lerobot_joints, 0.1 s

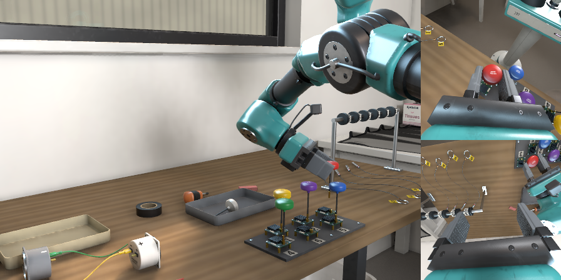R joints -11 30 84 -21 70 19, 657 -258 328, 0 0 -100, 0 100 0, 94. L joints -22 74 48 27 105 51, 618 -104 121, -79 -35 -50, -40 92 0, 33. Camera 117 720 357, 72 -67 -18, -68 -73 -1
{"right_j1.pos": -10.7, "right_j2.pos": 30.5, "right_j3.pos": 84.4, "right_j4.pos": -21.0, "right_j5.pos": 70.3, "right_j6.pos": 18.7, "right_grip.pos": 100, "left_j1.pos": -21.7, "left_j2.pos": 73.7, "left_j3.pos": 48.4, "left_j4.pos": 26.8, "left_j5.pos": 105.1, "left_j6.pos": 50.9, "left_grip.pos": 35}

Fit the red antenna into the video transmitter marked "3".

{"right_j1.pos": -10.7, "right_j2.pos": 30.5, "right_j3.pos": 84.4, "right_j4.pos": -21.0, "right_j5.pos": 70.3, "right_j6.pos": 18.7, "right_grip.pos": 100, "left_j1.pos": -21.5, "left_j2.pos": 73.8, "left_j3.pos": 49.2, "left_j4.pos": 26.6, "left_j5.pos": 104.3, "left_j6.pos": 50.4, "left_grip.pos": 0}
